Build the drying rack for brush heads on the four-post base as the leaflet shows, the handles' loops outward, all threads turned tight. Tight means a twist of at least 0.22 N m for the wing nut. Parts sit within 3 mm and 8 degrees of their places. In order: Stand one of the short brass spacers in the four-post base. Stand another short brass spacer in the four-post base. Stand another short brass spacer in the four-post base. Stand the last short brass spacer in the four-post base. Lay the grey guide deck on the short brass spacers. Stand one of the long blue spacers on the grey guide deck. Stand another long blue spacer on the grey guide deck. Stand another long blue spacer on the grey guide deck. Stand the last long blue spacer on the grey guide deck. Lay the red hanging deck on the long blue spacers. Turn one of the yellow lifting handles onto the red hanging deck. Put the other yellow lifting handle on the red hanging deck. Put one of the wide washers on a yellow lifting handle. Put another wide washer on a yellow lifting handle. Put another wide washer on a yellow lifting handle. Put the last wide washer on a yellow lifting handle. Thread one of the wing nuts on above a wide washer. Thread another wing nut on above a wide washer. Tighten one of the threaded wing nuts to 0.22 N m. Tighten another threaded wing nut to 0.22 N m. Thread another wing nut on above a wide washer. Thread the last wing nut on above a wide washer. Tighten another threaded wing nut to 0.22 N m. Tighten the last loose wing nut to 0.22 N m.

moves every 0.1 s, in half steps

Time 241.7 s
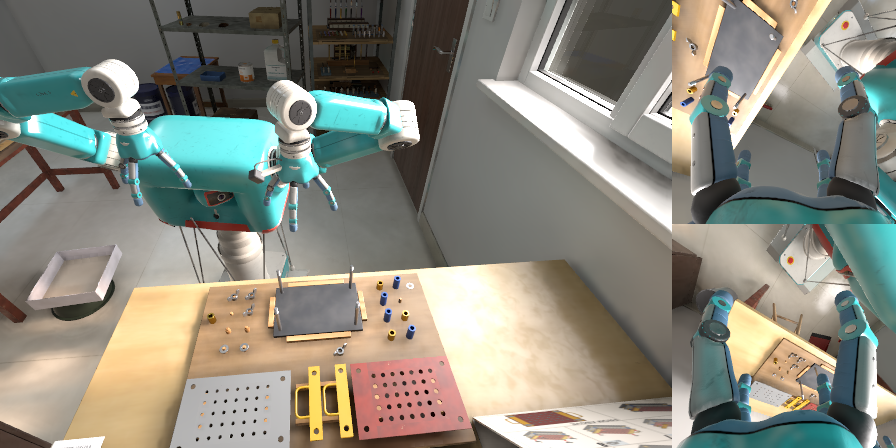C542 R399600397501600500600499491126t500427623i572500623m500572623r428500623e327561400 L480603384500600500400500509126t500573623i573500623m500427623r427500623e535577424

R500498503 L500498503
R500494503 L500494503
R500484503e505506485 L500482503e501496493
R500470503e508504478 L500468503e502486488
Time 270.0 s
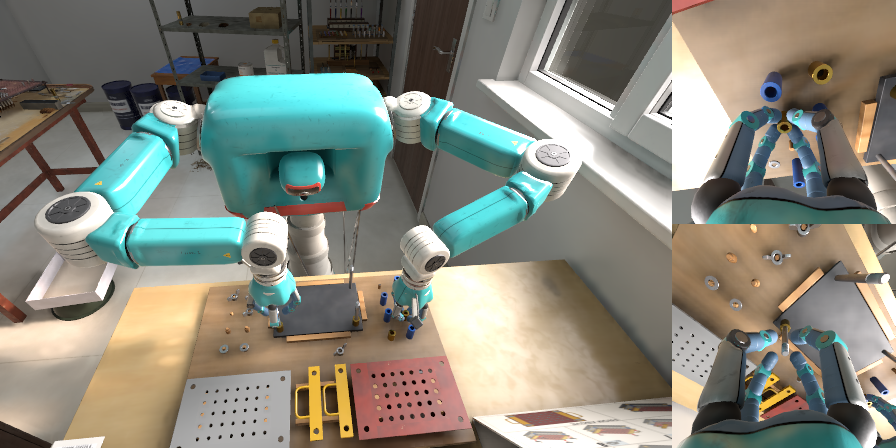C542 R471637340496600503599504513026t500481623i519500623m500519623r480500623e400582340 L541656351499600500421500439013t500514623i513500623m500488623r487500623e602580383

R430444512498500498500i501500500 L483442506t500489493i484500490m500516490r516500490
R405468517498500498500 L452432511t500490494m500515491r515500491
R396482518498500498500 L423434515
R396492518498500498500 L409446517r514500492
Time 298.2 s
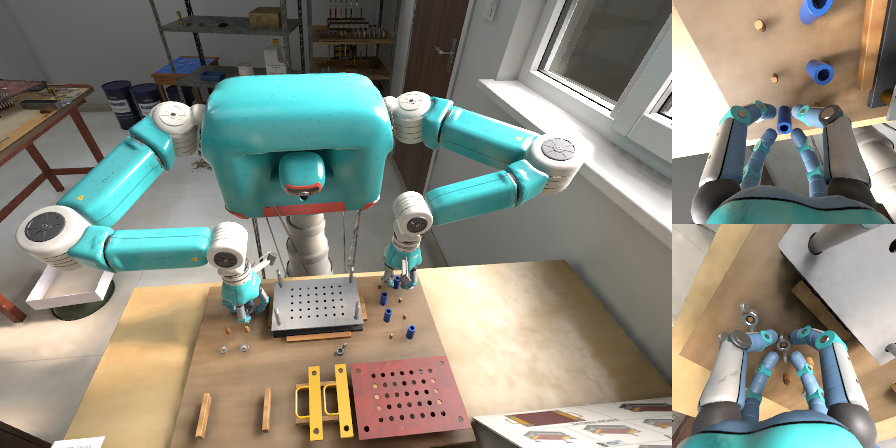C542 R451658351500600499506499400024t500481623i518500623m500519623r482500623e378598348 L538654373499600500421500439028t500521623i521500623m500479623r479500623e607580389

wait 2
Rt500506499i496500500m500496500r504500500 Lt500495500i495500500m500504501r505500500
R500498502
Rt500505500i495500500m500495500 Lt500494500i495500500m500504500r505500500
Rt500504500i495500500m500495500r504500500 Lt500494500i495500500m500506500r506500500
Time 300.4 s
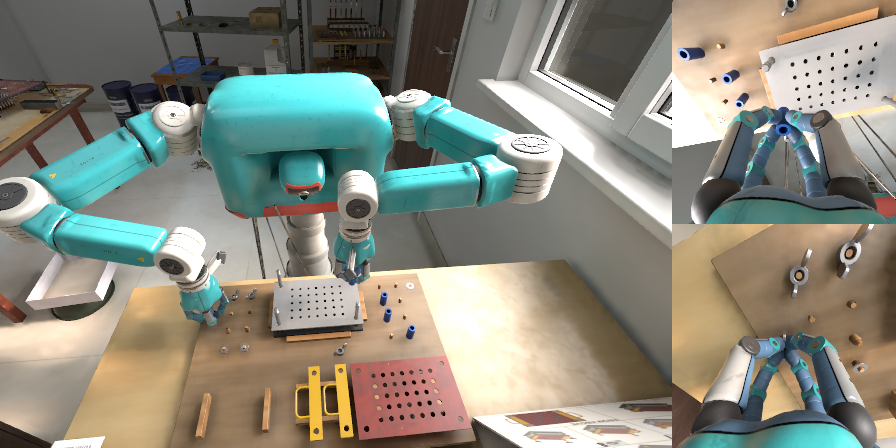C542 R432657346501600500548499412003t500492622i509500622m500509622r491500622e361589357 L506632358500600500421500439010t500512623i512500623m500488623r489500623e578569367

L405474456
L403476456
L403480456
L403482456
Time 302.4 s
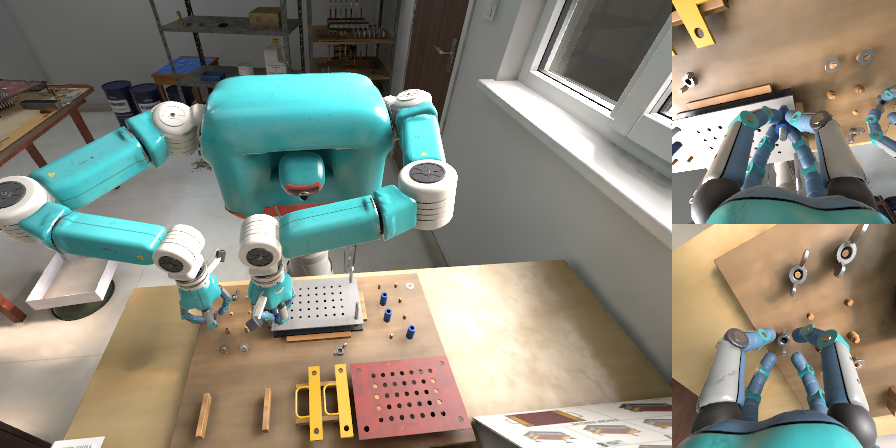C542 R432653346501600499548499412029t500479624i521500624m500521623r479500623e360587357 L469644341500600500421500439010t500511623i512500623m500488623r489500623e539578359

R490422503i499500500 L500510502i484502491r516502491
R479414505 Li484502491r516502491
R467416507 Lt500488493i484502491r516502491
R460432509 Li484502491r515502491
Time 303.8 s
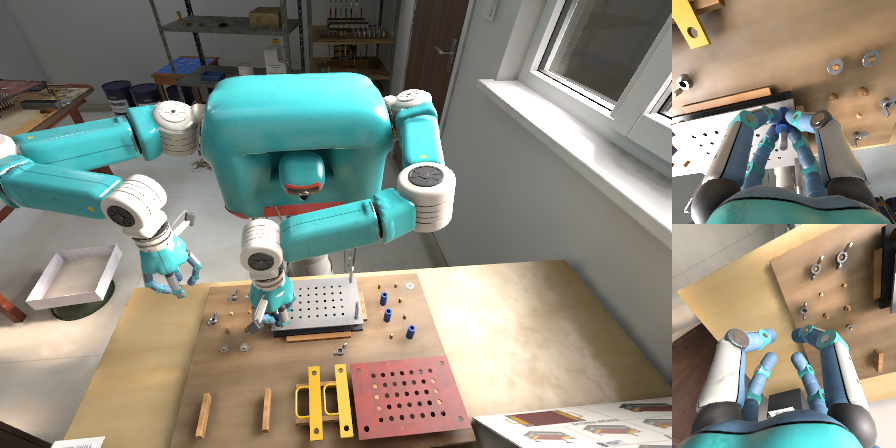C542 R421629347501600499548499412028t500479623i521500624m500521623r479500623e351571365 L469645341500600500421500439012t500512623i513500623m500487623r488500623e539579360

Lt500502500i502500500m500498500r498500500
L500490502t500503500i503500500m500497500r497500500
L500468502t500504500i504500500m500496500r496500500
L504442503t500507500i506500500m500493500r493500500
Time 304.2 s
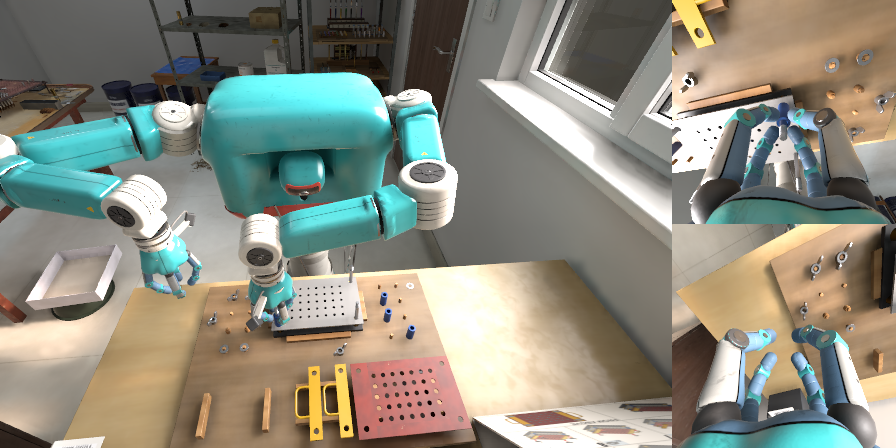C542 R421629347501600499548499412028t500479623i521500624m500521623r479500623e351571365 L469641341500600500421500439019t500516623i516500623m500484623r484500623e539578359

L519426509m500495500
L540428516r496500500
L567454524t500501500
L589484531
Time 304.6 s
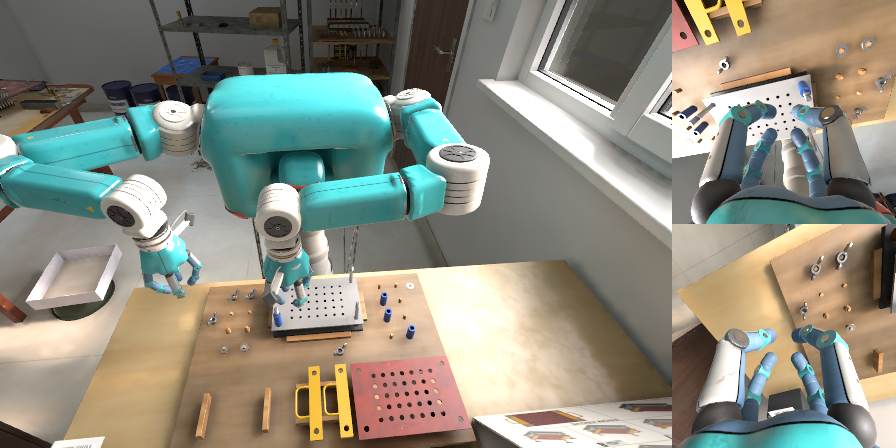C542 R421629347501600499548499412028t500479623i521500624m500521623r479500623e351571365 L481629345500600500421499439028t500521623i520500623m500480623r480500623e549570360

L598502534
L596512534
L594518534
L594522534
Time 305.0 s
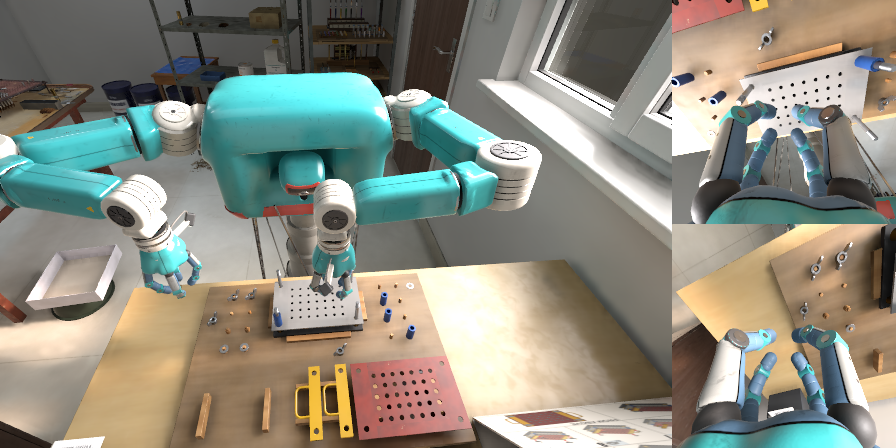C542 R421629347501600499548499412028t500479623i521500624m500521623r479500623e351571365 L502632352499600500421499439028t500521623i521500623m500479623r480500623e571570364

L594528534
L592530533
L589536531
L583540530
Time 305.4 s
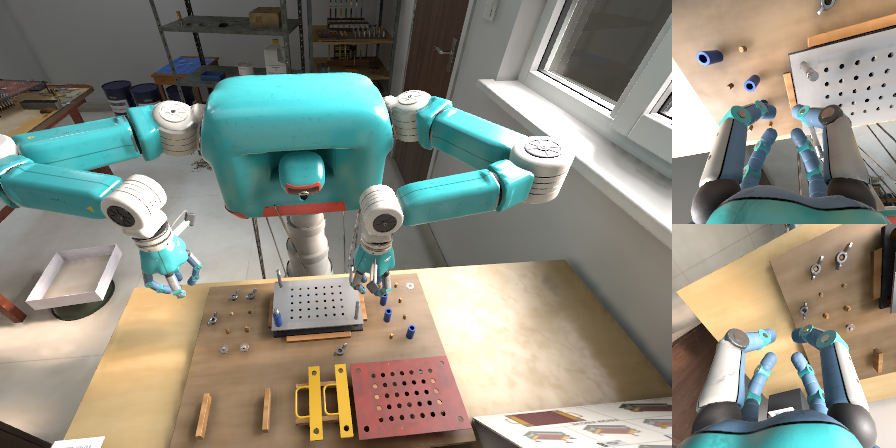C542 R422629347501600499548499412028t500479623i521500624m500521623r479500623e351571365 L522640358499600500421499439028t500521623i521500623m500479623r480500623e590573373

L563542523
L540538516
L517522508
hold
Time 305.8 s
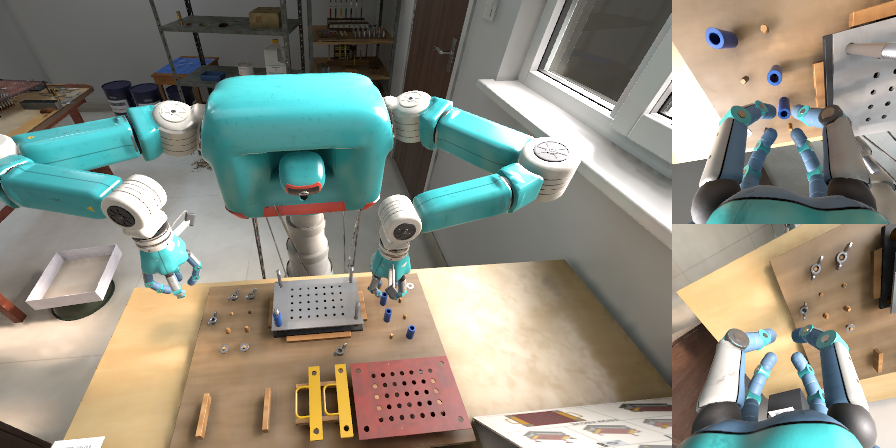C542 R422629347501600499548499412028t500479623i521500624m500521623r479500623e351571365 L529647361499600500421499439028t500521623i521500623m500479623r480500623e598577379

hold
hold
L500512500
L500526500e495508495
L500528500e493512495
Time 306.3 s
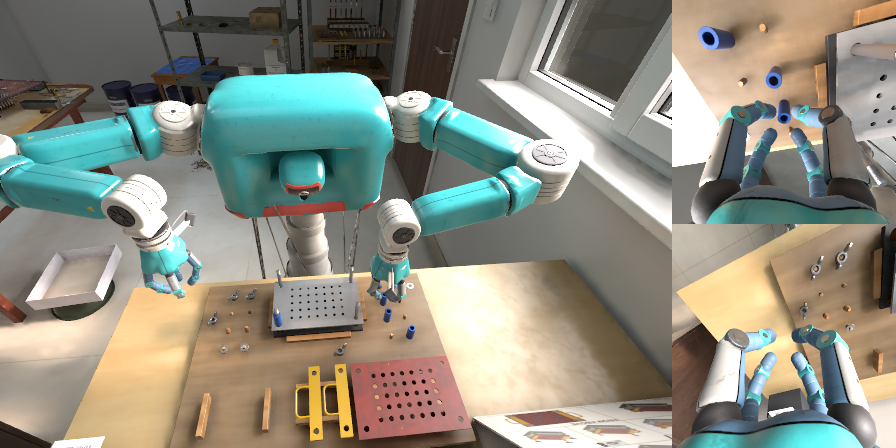C542 R422629347501600499548499412028t500479623i521500624m500521623r479500623e351572365 L529650361500600500421500439028t500521623i521500623m500479623r480500623e598578379

L500522502
L500514502
L500504502
hold
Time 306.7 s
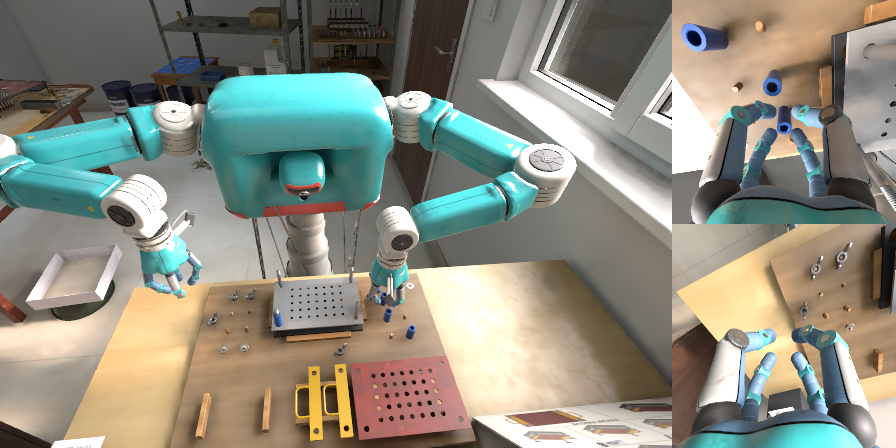C542 R421629347501600499548499412028t500479623i521500624m500521623r479500623e351571365 L529654361500600500421500439028t500521623i521500623m500479623r480500623e597580379

hold
Lt500494500i495500500m500505500r505500500
hold
Li495500500m500505500r505500500
Lt500494500i494500500m500505500r505500500
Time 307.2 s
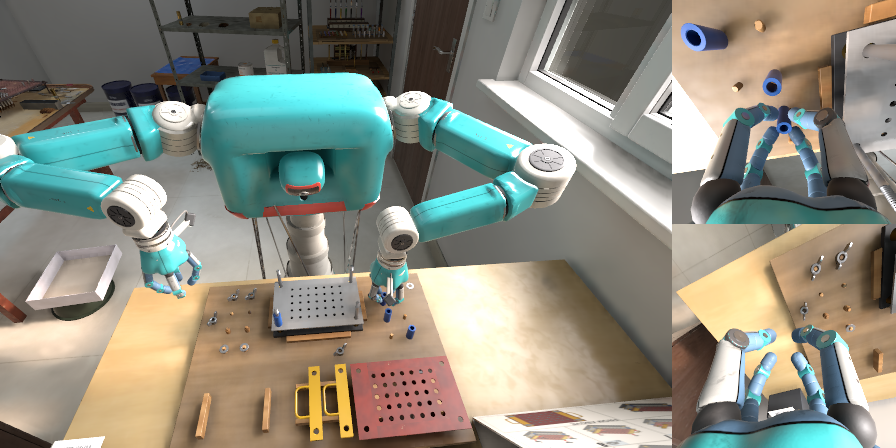C542 R421629347501600499548499412028t500479623i521500624m500521623r479500623e351571365 L529654361500600500421500439019t500515623i517500623m500483623r484500623e597580379

Lt500495500i494500500m500505500r505500500
Lt500494500i494500500m500505500r505500500
Lt500500499i499500499m500501499r506500499
Lt500496497i494500497m500506497r505500497
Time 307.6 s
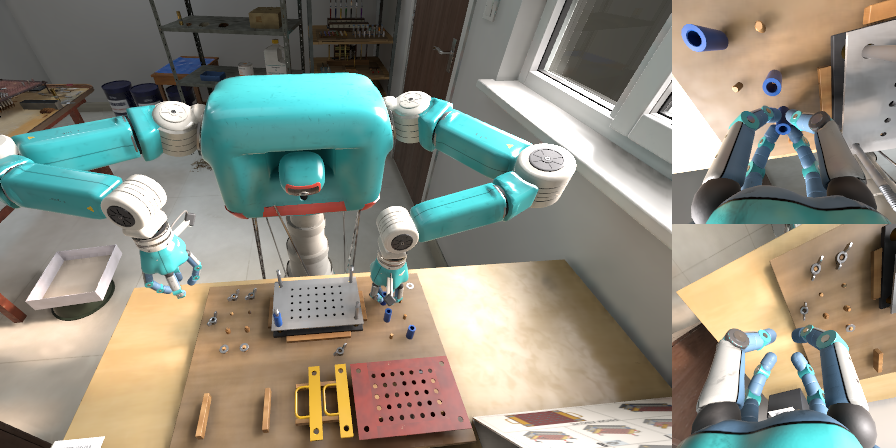C542 R421629347501600499548499412028t500479623i521500624m500521623r479500623e351571365 L529653361499600500421500439013t500512624i514500624m500486624r487500624e597580379

Lt500491495i488500493m500512493r510500494
Lt500488494i483500491m500516492r514500492
L500484502t500491496i486500493m500513494r511500494
L498458502i487500494
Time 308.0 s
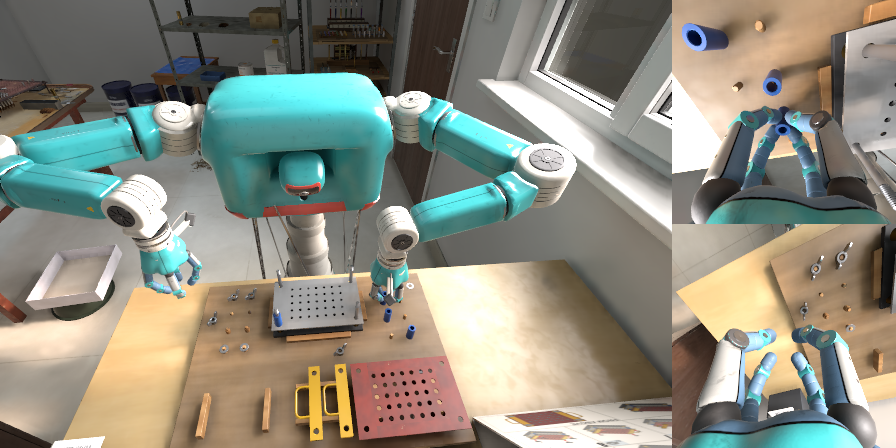C542 R422629347501600499548499412028t500479623i521500624m500521623r479500623e351571365 L529653361499600500421500439011t500511623i512500623m500487623r488500623e597580379

L486436502
L465422503
L445424504
L426434506
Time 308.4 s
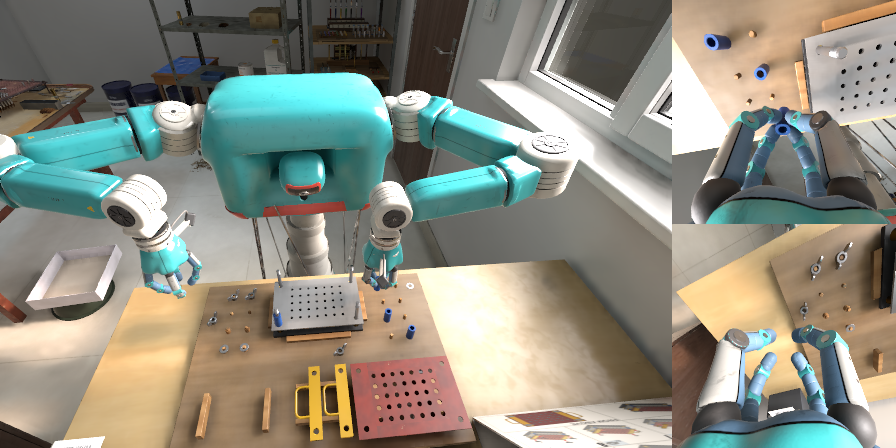C542 R422629347501600499548499412028t500479623i521500624m500521623r479500623e351571365 L522638361500600500421500439011t500511623i512500624m500487623r488500623e593572375

L416448508
L408458509e417474456
L406466507
L404472509
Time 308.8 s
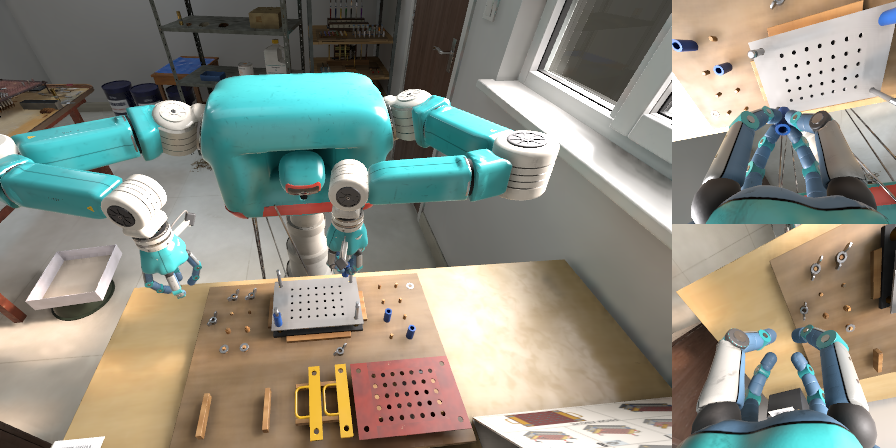C542 R422629347501600499548499412028t500479623i521500624m500521623r479500623e351571365 L503629363500600500421500439011t500511623i512500624m500487623r488500623e575567366

L404480509
L402484508
L402488508
L404492511
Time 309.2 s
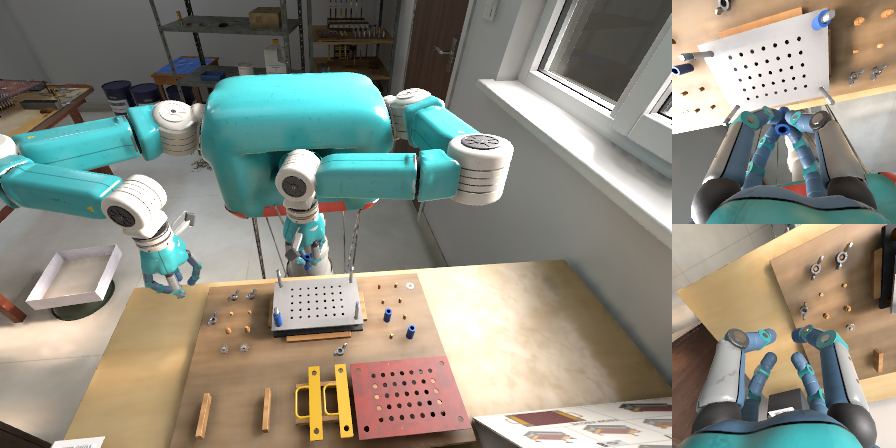C542 R421629347501600499548499412028t500479623i521500624m500521623r479500623e351571365 L482625365500600500421500439011t500511623i512500624m500487623r488500623e554565360

L416498508
L436506507
L461508505
L484502502
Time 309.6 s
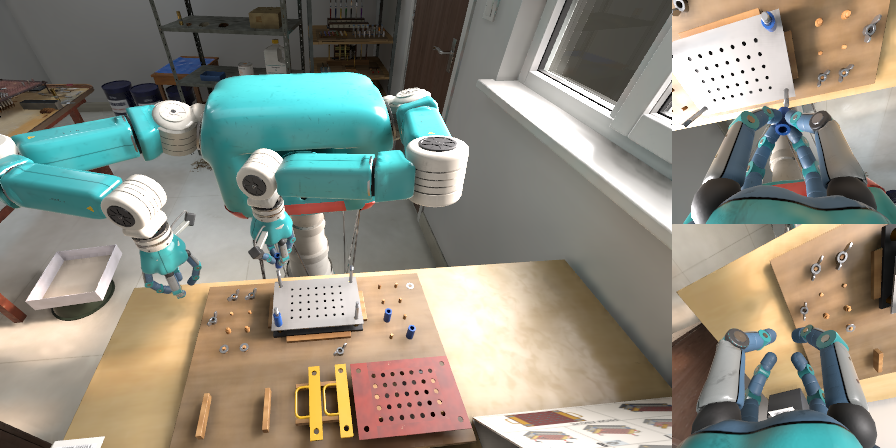C542 R421629347501600499548499412028t500479623i521500624m500521623r479500623e351571365 L468627366500600500421500439011t500511623i512500624m500487623r488500623e540566360

hold
hold
L500510502
L500524502
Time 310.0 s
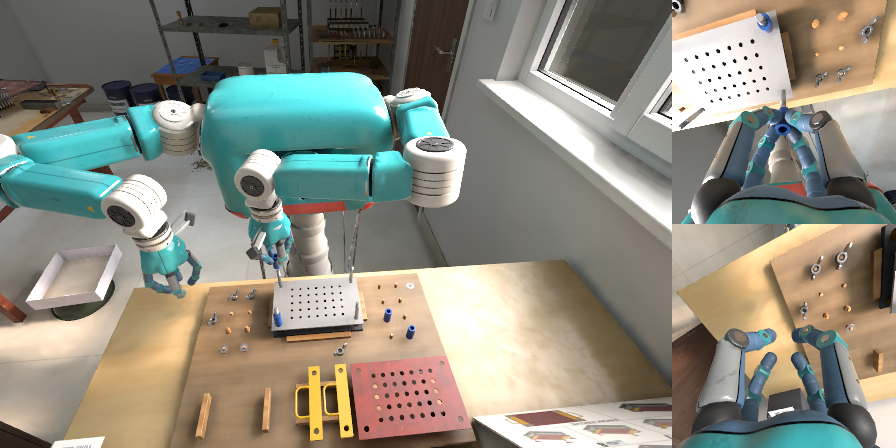C542 R422629347501600499548499412028t500479623i521500624m500521623r479500623e351571365 L467628366500600500421500439011t500511623i512500624m500487623r488500623e539567360

L500528502
L500528502
L500544502
L500562502
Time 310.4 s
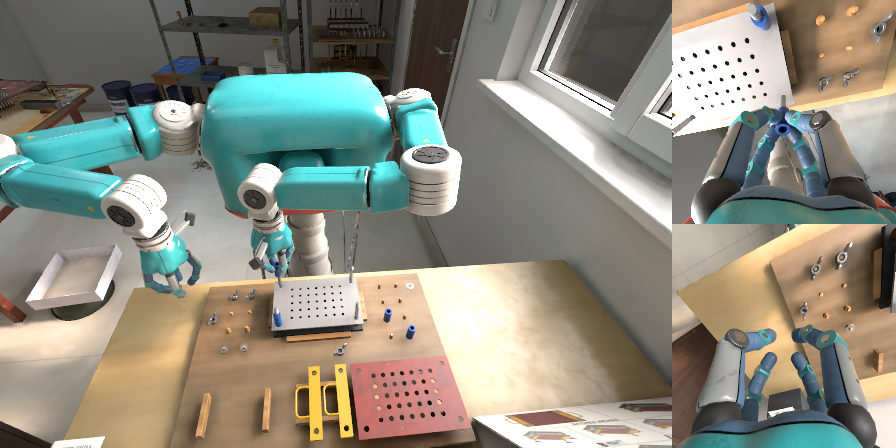C542 R421629347501600499548499412028t500479623i521500624m500521623r479500623e351571365 L467636366500600500421500439011t500511623i512500624m500487623r488500623e539571360

L500556502
L500538502
L500518502i486500492m501513493
hold
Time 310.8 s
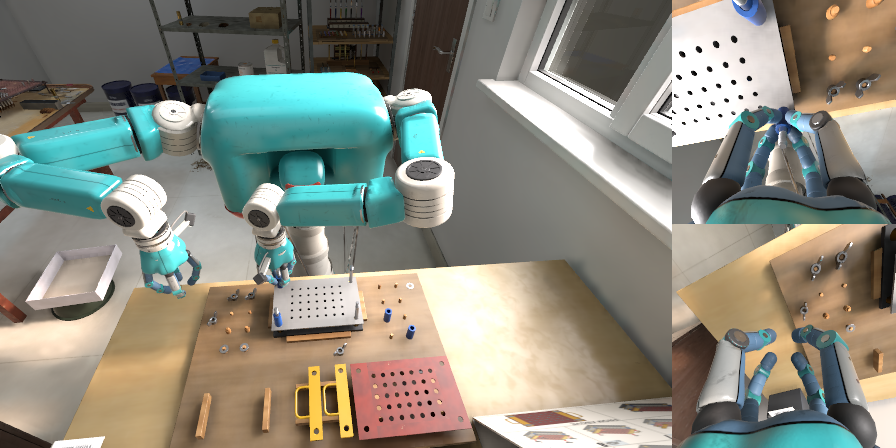C542 R421629347501600499548499412028t500479623i521500624m500521623r479500623e351571365 L467645366500600500421500439011t500511623i512500623m500487623r488500623e538577360

Lt500491495m501514493r512500494
Li486500492m501514493
Lt500493496i489500494m501511494r509500495
Lt500498499i496500498m500504498r503500498
Lt500501500i501500500m500499500r499500500
Lt500502500i502500500m500498500r498500500
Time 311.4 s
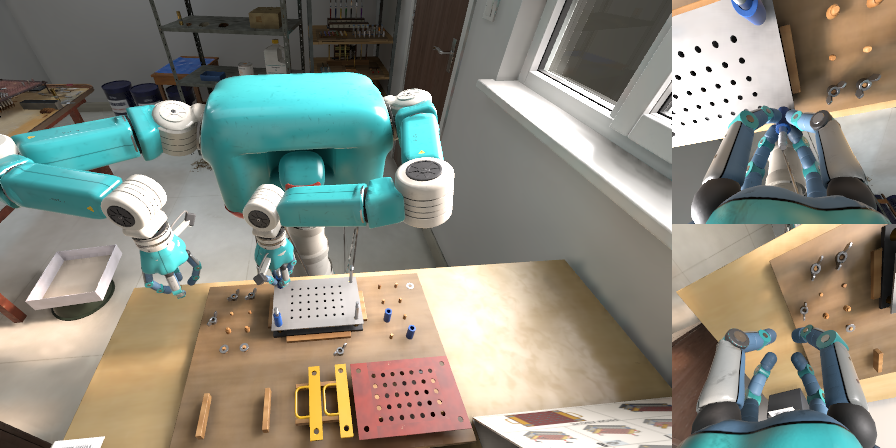C542 R422629347501600499548499412028t500479623i521500624m500521623r479500623e351571365 L467645366500600500421500439013t500512624i513500624m500486623r487500623e538577360

Lt500503500i503500500m500497500r497500500
Lt500504500i504500500m500496500r496500500
Lt500507500i506500500m500493500r493500500
Lm500495500
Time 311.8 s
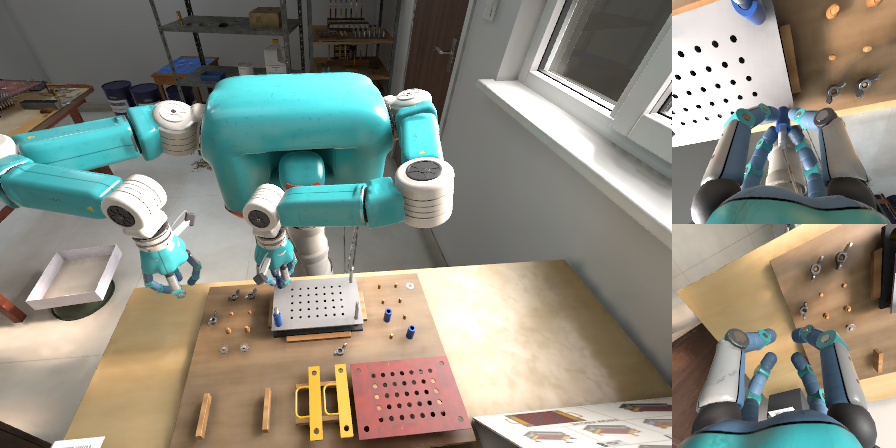C542 R421629347501600499548499412028t500479623i521500624m500521623r479500623e351571365 L467645366500600500421500439021t500517624i517500624m500482623r483500623e538577360

Lr496500500
hold
hold
hold
L500490502
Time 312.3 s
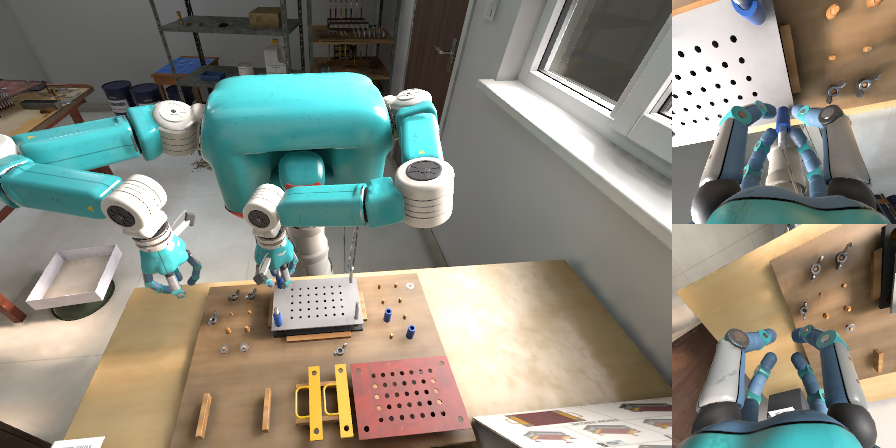C542 R422629347501600499548499412028t500479623i521500624m500521623r479500623e351571365 L467645366500600500421500439028t500521624i521500624m500479623r479500623e538577360

L500464502
L504438501
L525424495
L550426489
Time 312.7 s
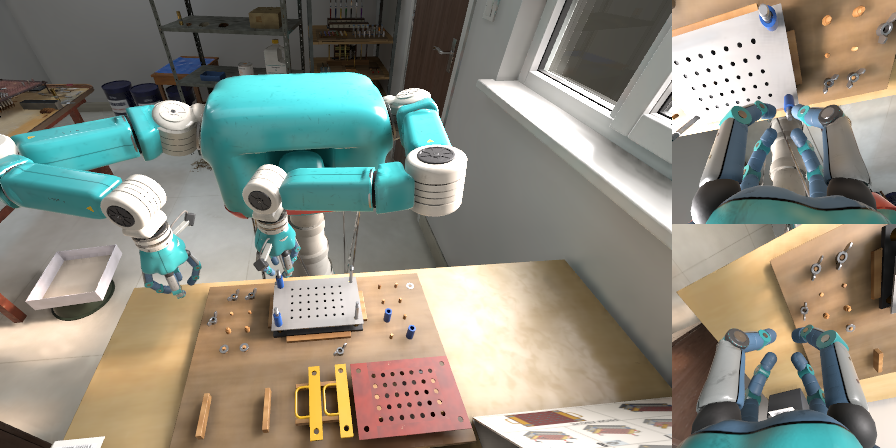C542 R421629347501600499548499412028t500479623i521500624m500521623r479500623e351571365 L471632365500600500421500439028t500521624i521500624m500479623r479500623e541570360

L577448481
L596476477
L602496476
L605506475
